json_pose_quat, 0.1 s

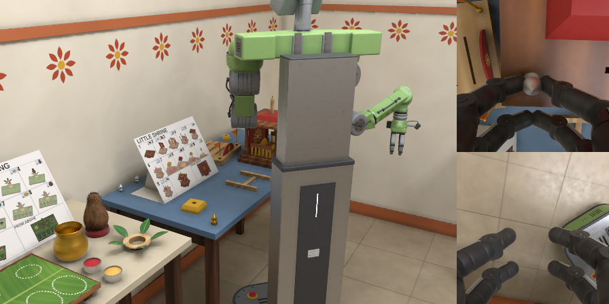R 182 -565 159, 0 0 -100, -84 54 0, 30, tips 19 -23 147, 18 23 147, -18 23 146, -18 -23 146. L 614 19 249, 10 -10 -99, -73 -69 0, 10, tips 19 12 146, 18 -14 147, -18 -6 143, -18 5 143. Base. Camera -1577 727 895, 90 -26 -34, -27 -96 0
{"right": {"position": [0.182, -0.565, 0.159], "rotation": [0.000, 0.478, -0.879, -0.001], "gripper": 0.030, "thumb": [0.019, -0.023, 0.147], "index": [0.018, 0.023, 0.147], "middle": [-0.018, 0.023, 0.146], "ring": [-0.018, -0.023, 0.146]}, "left": {"position": [0.614, 0.019, 0.249], "rotation": [0.025, 0.916, -0.395, 0.064], "gripper": 0.010, "thumb": [0.019, 0.012, 0.146], "index": [0.018, -0.014, 0.147], "middle": [-0.018, -0.006, 0.143], "ring": [-0.018, 0.005, 0.143]}, "base": [0.000, 0.000, 0.000]}

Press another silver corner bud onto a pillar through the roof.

{"right": {"position": [0.182, -0.564, 0.159]}, "left": {"position": [0.615, 0.020, 0.245], "gripper": 0.000, "thumb": [0.019, -0.002, 0.140], "index": [0.018, 0.006, 0.138], "middle": [-0.018, 0.003, 0.138], "ring": [-0.018, -0.005, 0.138]}}
